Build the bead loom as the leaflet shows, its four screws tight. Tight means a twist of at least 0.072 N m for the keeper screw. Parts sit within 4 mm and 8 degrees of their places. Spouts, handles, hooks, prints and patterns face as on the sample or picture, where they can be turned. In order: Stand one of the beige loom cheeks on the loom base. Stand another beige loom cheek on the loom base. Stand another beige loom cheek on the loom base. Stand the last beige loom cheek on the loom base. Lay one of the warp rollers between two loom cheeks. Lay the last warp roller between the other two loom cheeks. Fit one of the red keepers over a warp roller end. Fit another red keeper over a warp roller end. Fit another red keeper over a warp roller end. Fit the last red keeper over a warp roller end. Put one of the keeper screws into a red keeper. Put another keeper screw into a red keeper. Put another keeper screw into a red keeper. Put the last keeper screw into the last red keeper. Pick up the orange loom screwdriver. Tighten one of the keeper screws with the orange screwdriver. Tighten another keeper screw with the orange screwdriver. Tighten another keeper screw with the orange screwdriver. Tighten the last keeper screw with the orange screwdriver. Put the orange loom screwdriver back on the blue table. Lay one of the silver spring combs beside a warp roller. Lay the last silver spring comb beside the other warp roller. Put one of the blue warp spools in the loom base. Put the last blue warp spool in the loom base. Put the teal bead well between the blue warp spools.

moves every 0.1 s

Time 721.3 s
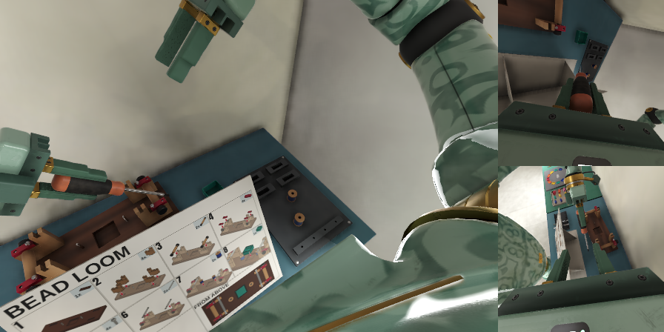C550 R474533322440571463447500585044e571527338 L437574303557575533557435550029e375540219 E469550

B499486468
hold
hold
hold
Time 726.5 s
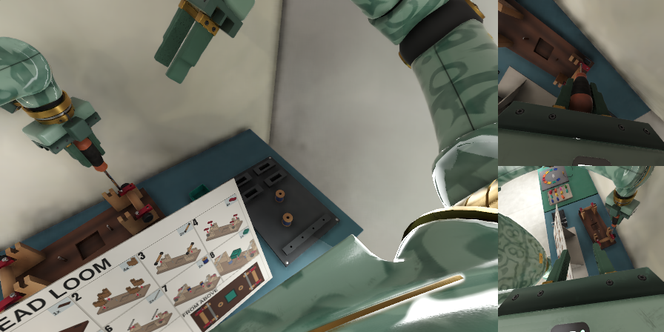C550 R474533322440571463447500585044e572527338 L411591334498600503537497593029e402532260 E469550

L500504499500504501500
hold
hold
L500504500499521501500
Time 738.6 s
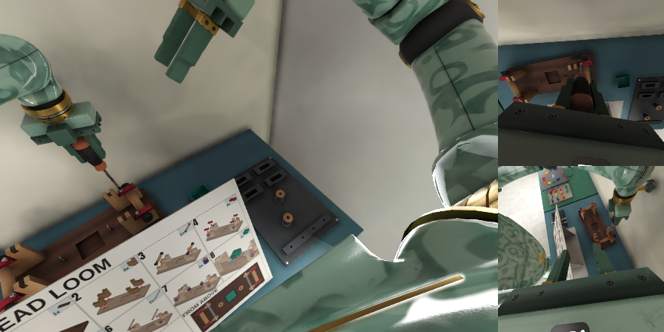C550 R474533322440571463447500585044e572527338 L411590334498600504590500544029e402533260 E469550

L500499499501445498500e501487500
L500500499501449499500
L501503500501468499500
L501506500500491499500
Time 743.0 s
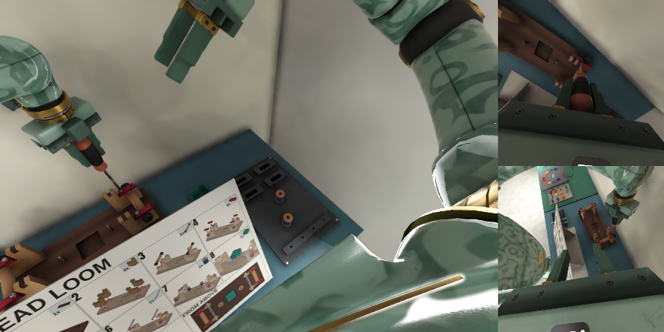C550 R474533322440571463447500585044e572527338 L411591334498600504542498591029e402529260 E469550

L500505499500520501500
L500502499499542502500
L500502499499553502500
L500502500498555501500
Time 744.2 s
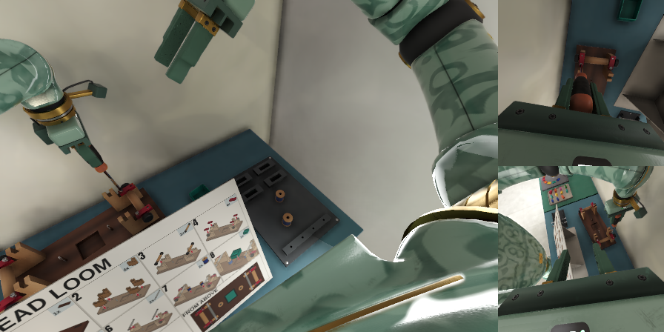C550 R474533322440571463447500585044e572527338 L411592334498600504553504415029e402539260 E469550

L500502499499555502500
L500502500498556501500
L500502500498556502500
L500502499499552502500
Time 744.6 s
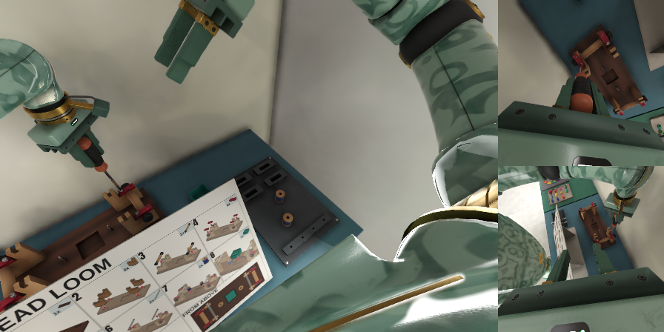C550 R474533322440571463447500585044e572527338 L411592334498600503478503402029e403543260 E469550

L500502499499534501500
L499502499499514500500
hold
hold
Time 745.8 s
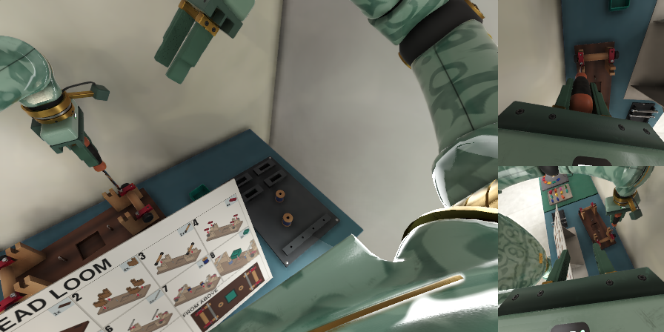C550 R474533322440571463447500585044e572527338 L411591334497600503552504415029e402539260 E469550

L501499499501445498500
L500499499501445498500
L501499500501446498500
L500499499501446499500
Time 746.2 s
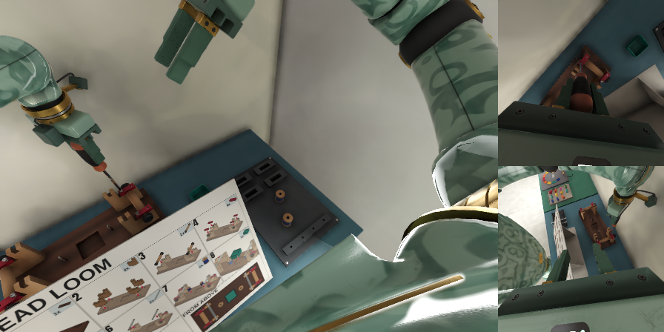C550 R474533322440571463447500585044e572527338 L411591334498600503595503468029e402536260 E469550

L500499499502445499500
L501499499502445498500
L501499500501446498500
L500499500501446498500e502488502
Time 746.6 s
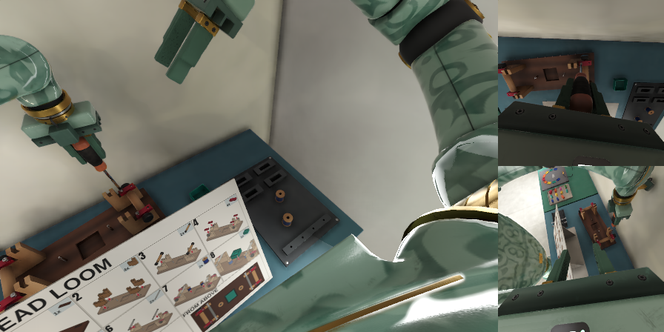C550 R474533322440571463447500585044e572527338 L412591334498600503590500544029e402533260 E469550

L500499500501446499500
L500499499502449499500
L501503499501467499500
L500506499500491499500
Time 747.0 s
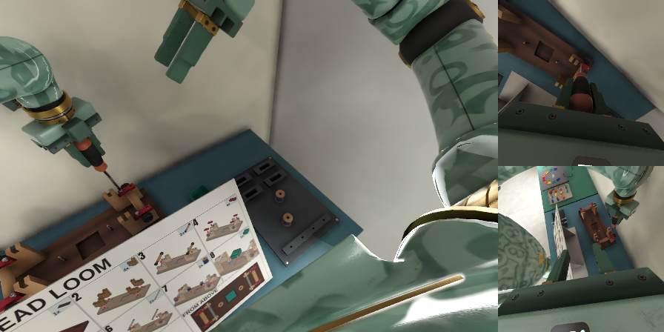C550 R474533322440571463447500585044e572527338 L412591334498600503542498591029e402529260 E469550

L500505500500520500500
L500502499499541502500
L500502499499552502500
L500502500498555502500
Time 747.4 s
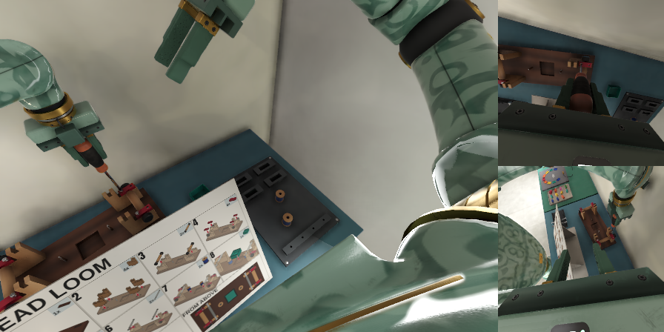C550 R474533322440571463447500585044e572527338 L411592334498600504584500554029e402532260 E469550

L499502500498556501500
L500502499499556502500
L500502499499556502500e499507500
L500502499499556502500
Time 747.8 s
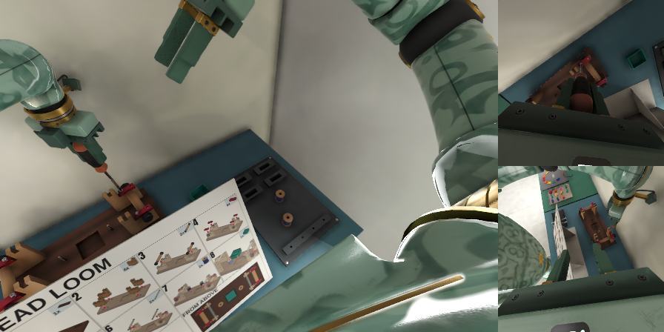C550 R474533322440571463447500585044e572527338 L411592334497600504597503478029e402536260 E469550

L499502500498556501500
L499502500498555501500
L500502500498555502500
L500502499499556502500
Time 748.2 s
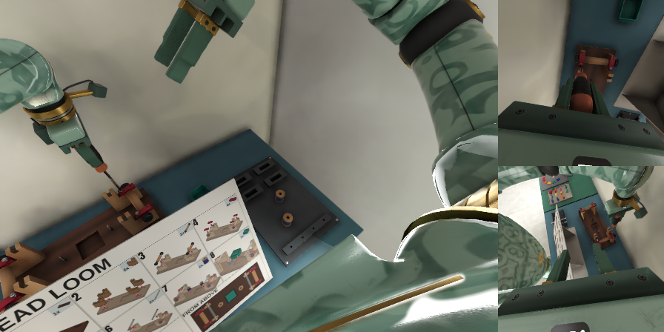C550 R474533322440571463447500585044e572527338 L411592334497600503553504416029e402539260 E469550

L500502499499556502500
L500502499499556502500
L500502500498555502500
L500502500498552502500
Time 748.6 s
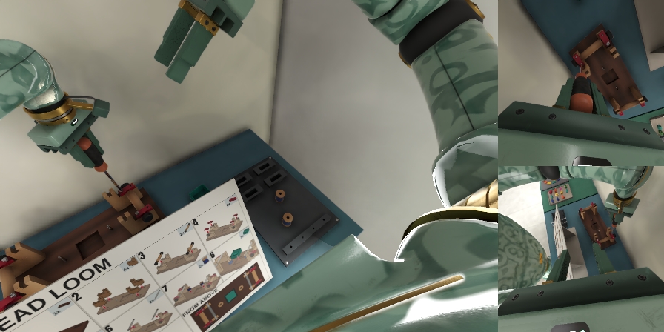C550 R474533322440571463447500585044e572527338 L411592334498600504488503401029e403543260 E469550

L500502499499534501500
hold
L499502499500503500500
hold
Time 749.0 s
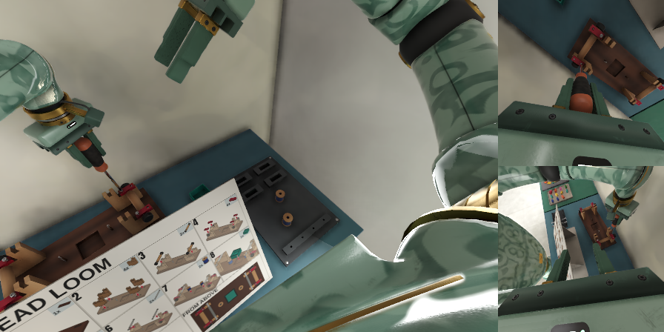C550 R474533322440571463447500585044e572527338 L411592334498600504459503409029e403544260 E469550

hold
L500498499
L500495499499497500500
L499495500500479499500
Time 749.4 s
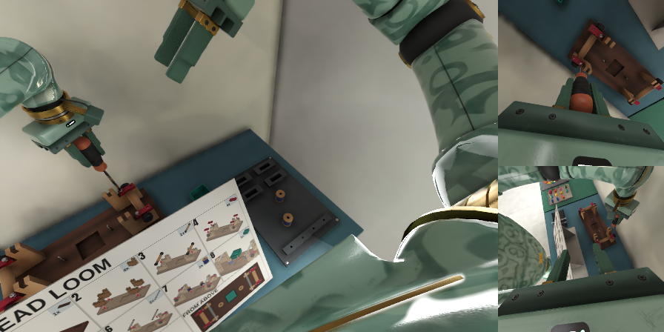C550 R474533322440571463447500585044e572527338 L411591334498600503463502407029e403543260 E469550

L500497500501459499500e499489500
L500498499501448499500
L500498499501446498500
L501500499501445498500
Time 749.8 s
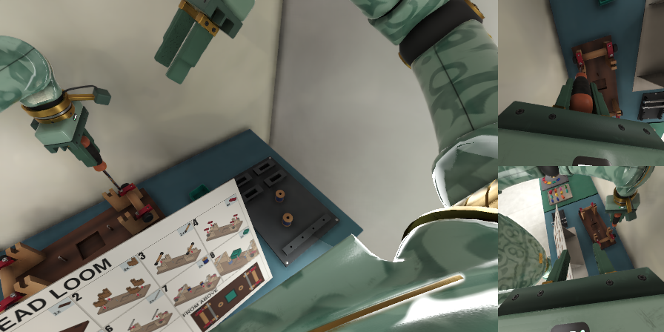C550 R474533322440571463447500585044e572527338 L411591334498600503526504403029e402540260 E469550

L500499499501445499500
L501499499501446499500
L500499499502446498500
L501499500502446498500
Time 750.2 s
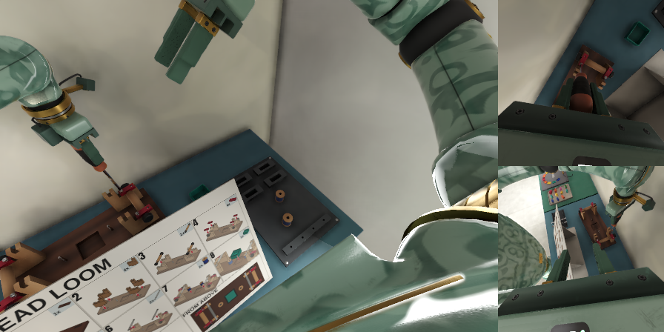C550 R474533322440571463447500585044e572527338 L411591334498600503587504450029e402537260 E469550

L500499499501446498500
L500499499501445499500e500488500
L501499499501445499500
L501499500501446499500
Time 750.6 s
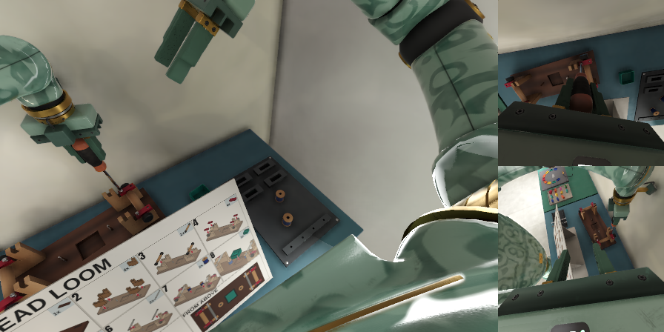C550 R474533322440571463447500585044e572527338 L412591333497600503593501535029e402533260 E469550

L500499500502446498500
L500499500502445498500
L500500499501449498500
L501503499501468499500
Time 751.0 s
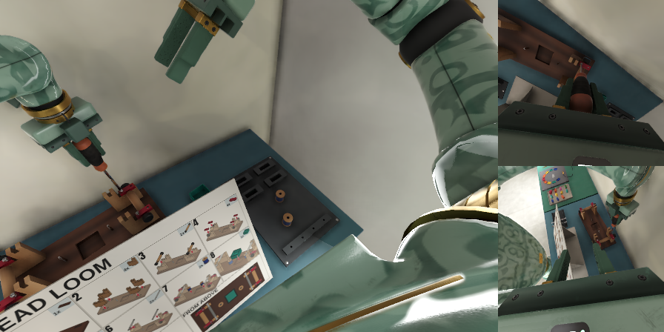C550 R474533322440571463447500585044e572527338 L412591334498600503546498589029e403529260 E469550

L501506499500491500500
L500505499500519501500
L500502499499542501500
L499502499498553501500e500508501
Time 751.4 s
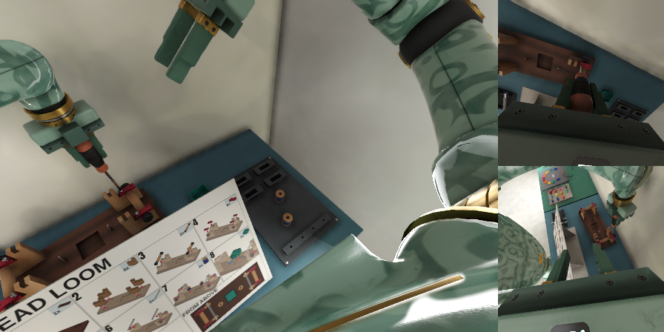C550 R474533322440571463447500585044e572527338 L412592334498600504573499569029e402531260 E469550

L499502500498555501500
L500502500499555502500
L500502499499556502500
L500502499499556501500
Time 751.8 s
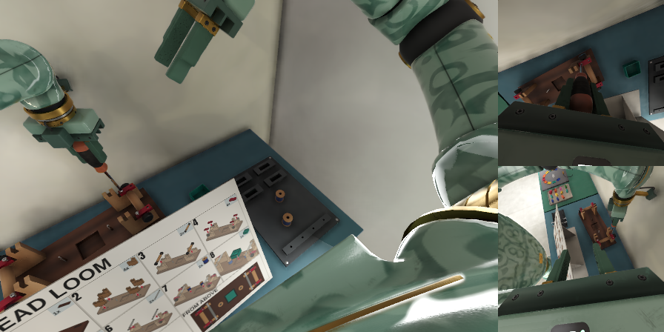C550 R474533322440571463447500585044e572527338 L411592334497600503600502508029e402534260 E469550

L500502500498556501500
L500502500498556502500
L500502500499556502500
L500502499499555501500
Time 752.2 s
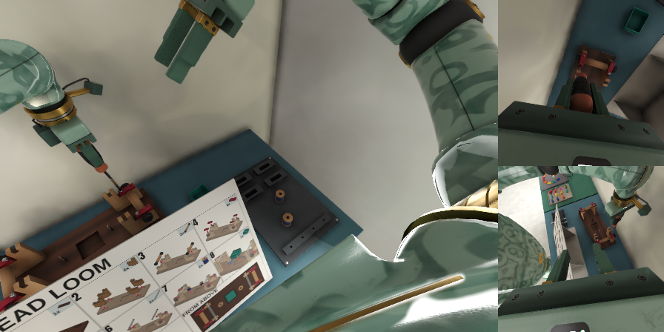C550 R474533322440571463447500585044e572527338 L411592334497600503569504427029e402538260 E469550

L500502499499555501500e500506501
L500502500498556501500
L500502500498556502500
L500502500499556502500
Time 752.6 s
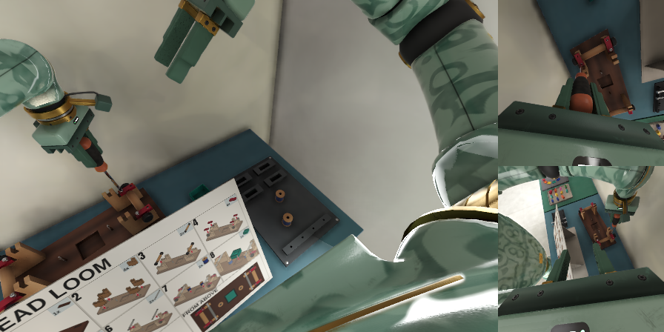C550 R474533322440571463447500585044e572527338 L411592334498600503507503400029e403541260 E469550

L500502499499552501500
L500502499499534501500
hold
hold
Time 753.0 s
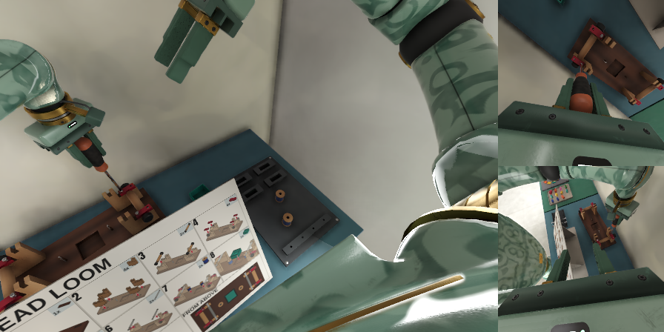C550 R474533322440571463447500585044e572527338 L411592334497600503460502409029e403543260 E469550

hold
L499498499
L499495499500497499500
L500495499500479499500
L500497499501459499500
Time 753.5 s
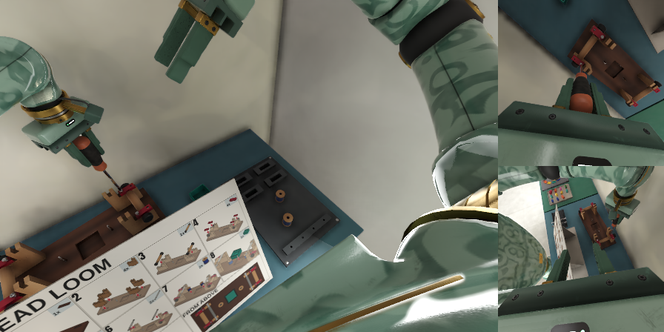C550 R474533322440571463447500585044e572527338 L411591334498600503470502404029e403542260 E469550

L500498499501448499500
L500499499501446498500
L500499499501446498500
L500499500501445499500e500489501
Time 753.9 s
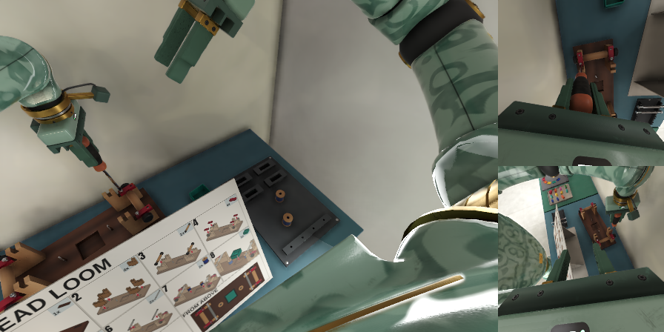C550 R474533322440571463447500585044e572527338 L411591333498600503544504410029e402539260 E469550

L501499499501445499500
L501499499501446498500
L501499499501446498500
L500499499501445499500
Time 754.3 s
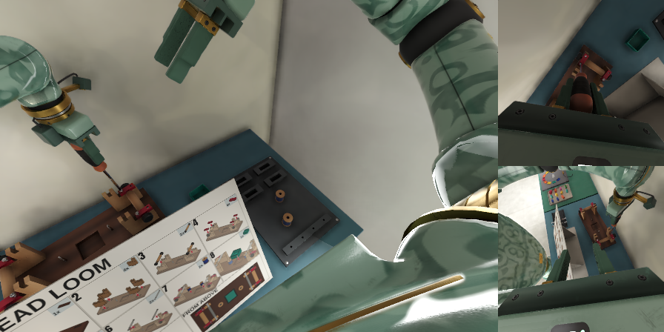C550 R474533322440571463447500585044e572527338 L411591334498600503595503468029e402535260 E469550

L500499499501445499500
L501499499502446498500
L501499500502446498500e500488500
L500499499501446499500
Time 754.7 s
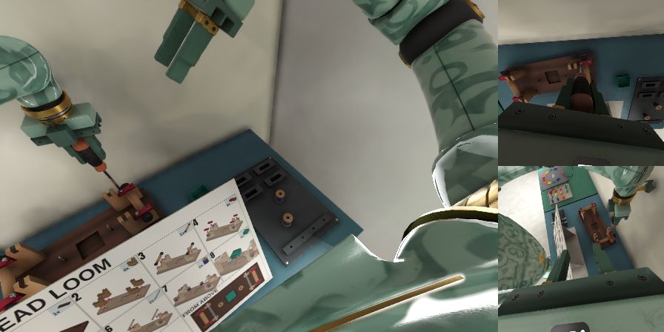C550 R474533322440571463447500585044e572527338 L412591333498600503589500545029e402531260 E469550

L500498500501446499500
L501500500501449498500
L500504499501467499500
L500506499501487500500
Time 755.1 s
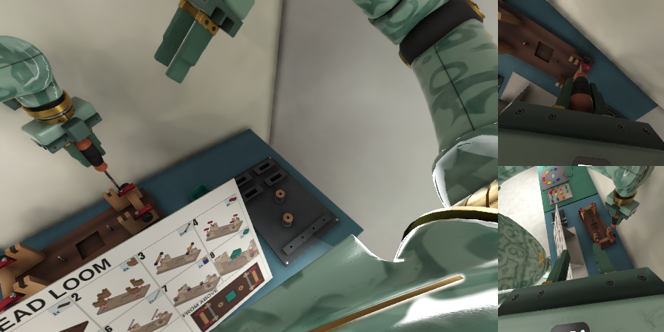C550 R474533322440571463447500585044e572527338 L412591334498600503545498589029e403528260 E469550

hold
L500502499
hold
hold
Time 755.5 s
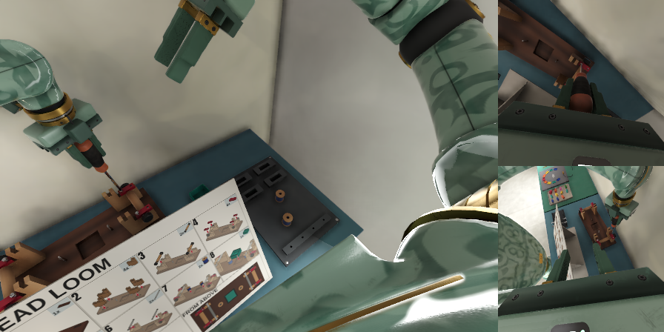C550 R474533322440571463447500585044e572527338 L411592334498600504541497591029e402529260 E469550

L500502500499522500500
L500503500498544501500
L500503500499554501500
L500503499499556501500
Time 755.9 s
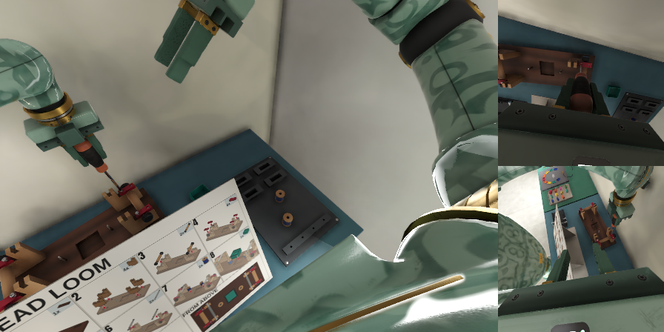C550 R474533322440571463447500585044e572527338 L411592334498600503584500554029e402531260 E469550

L500503499499556501500
L501503499499556501500e499508499
L501503499499556501500
L501502500498556501500
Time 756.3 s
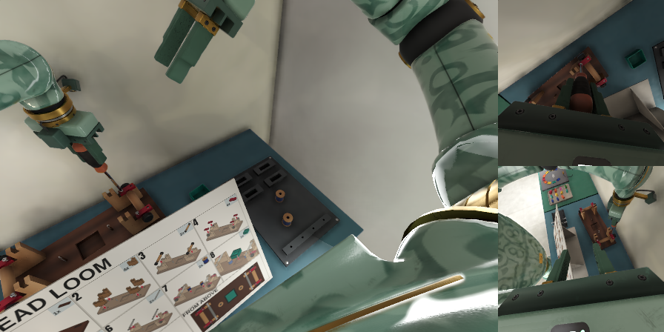C550 R474533322440571463447500585044e572527338 L411592334498600504598503478029e402535260 E469550

L500502500498556501500
L500502500499556501500
L500502499499556501500
L501502499499555501500
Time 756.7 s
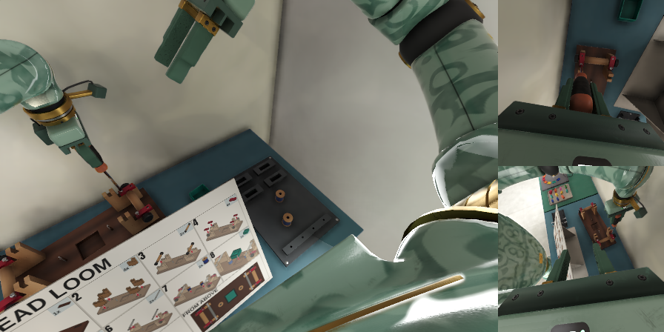C550 R474533322440571463447500585044e572527338 L411592334498600504554504416029e402539260 E469550

L501502499499556501500
L501502500498554501500
L500502500499542501500
L500499499500494500500
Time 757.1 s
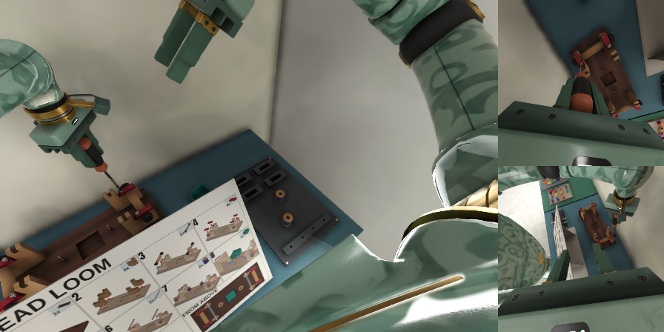C550 R474533322440571463447500585044e572527338 L411592334498600503495503400029e403542260 E469550

hold
hold
hold
L501500499500501500500
L501500499500503500500
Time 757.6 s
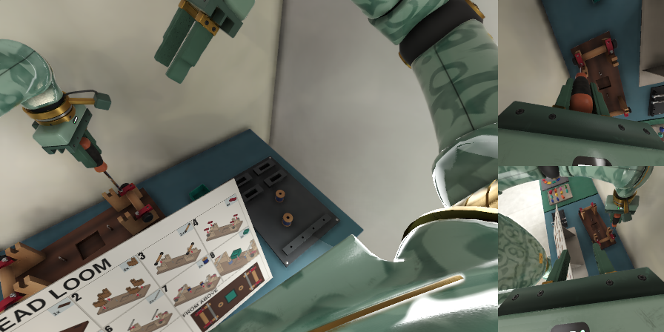C550 R474533322440571463447500585044e572527338 L411592334498600504514504401029e402541260 E469550

L501502500499522501500
L501503500499541501500
L501503499499535501500
L501503499500516500500
